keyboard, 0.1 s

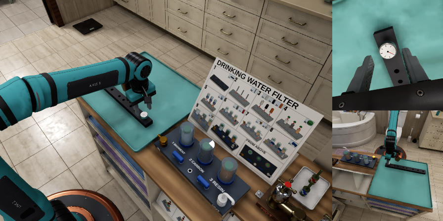R -117 759 697, 0 100 0, -80 0 -60, 48. Camera 844, -2 74 67, 100 3 0

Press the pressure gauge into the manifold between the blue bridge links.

> d1 f8 s1
